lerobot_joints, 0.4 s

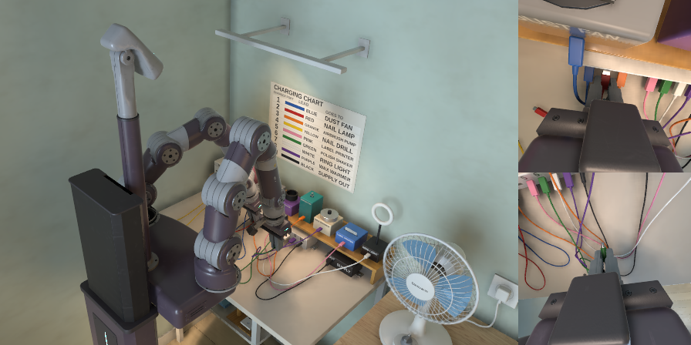R joints -6 8 18 135 0 6 7, 353 -157 125, 21 2 -98, 0 -100 -2, 9. L joints -17 39 19 100 -40 7 55, 497 74 33, 30 -1 -96, -1 -100 0, 15. Torso joints 661. Base. Camera -642 -956 1154, 64 57 -51, 69 -73 4
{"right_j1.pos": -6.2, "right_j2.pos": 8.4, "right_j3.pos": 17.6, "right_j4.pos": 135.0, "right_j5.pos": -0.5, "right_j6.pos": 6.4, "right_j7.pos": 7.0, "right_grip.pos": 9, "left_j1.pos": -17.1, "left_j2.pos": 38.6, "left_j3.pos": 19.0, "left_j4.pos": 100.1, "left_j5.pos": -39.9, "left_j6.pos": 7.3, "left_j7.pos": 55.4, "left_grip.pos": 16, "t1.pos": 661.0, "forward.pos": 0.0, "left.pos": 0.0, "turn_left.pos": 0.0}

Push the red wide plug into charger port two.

{"right_j1.pos": -6.2, "right_j2.pos": 8.6, "right_j3.pos": 17.6, "right_j4.pos": 134.8, "right_j5.pos": -0.5, "right_j6.pos": 6.5, "right_j7.pos": 7.0, "right_grip.pos": 0, "left_j1.pos": -16.7, "left_j2.pos": 40.5, "left_j3.pos": 16.7, "left_j4.pos": 99.8, "left_j5.pos": -38.0, "left_j6.pos": 7.6, "left_j7.pos": 53.1, "left_grip.pos": 0, "t1.pos": 661.1, "forward.pos": 0.1, "left.pos": 0.0, "turn_left.pos": 0.0}
